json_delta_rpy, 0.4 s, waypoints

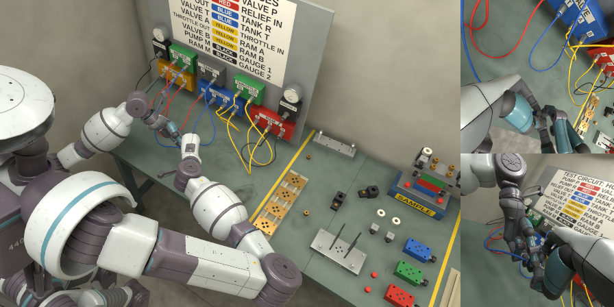R 580 -54 924, 46 26 -85, 73 42 53, 2, tips 25 41 133, 27 72 135, 9 56 79. L 568 -34 925, -17 -94 -31, -45 -20 87, 1, tips 21 -42 152, 24 -72 154, 9 -55 80. Base. Camera -65 -650 2067, 50 32 -80, 56 -83 2

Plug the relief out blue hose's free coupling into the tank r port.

{"right": {"position": {"x": 0.2, "y": -0.4, "z": -0.1}, "rotation": {"roll": -0.3, "pitch": -0.2, "yaw": -0.1}, "grip": 0.08, "thumb": {"thumb_x": 0.0, "thumb_y": -6.5, "thumb_z": -0.1}, "index": {"index_x": -1.0, "index_y": 7.2, "index_z": 0.0}, "middle": {"middle_x": 0.0, "middle_y": -0.5, "middle_z": 2.0}}, "left": {"position": {"x": -0.1, "y": 0.2, "z": 0.2}, "rotation": {"roll": 0.2, "pitch": 0.2, "yaw": 0.4}, "grip": 0.00, "thumb": {"thumb_x": 2.3, "thumb_y": -20.3, "thumb_z": -7.0}, "index": {"index_x": 3.9, "index_y": 19.6, "index_z": -7.8}, "middle": {"middle_x": 0.0, "middle_y": -0.4, "middle_z": -0.6}}, "base": {"forward": 0.0, "left": 0.2, "turn_left": 0.0}}
